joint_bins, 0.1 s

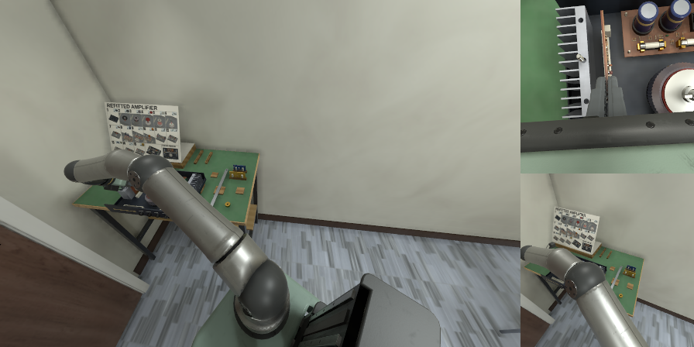R joints 3 61 29 55 -61 68 -86, 778 10 91, 26 -45 -85, -87 -50 0, 2. Torso joints 474. Camera -18 85 687, 43 -57 -70, -80 -60 0

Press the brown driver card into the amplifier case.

128 129 128 127 128 129 127 0 128
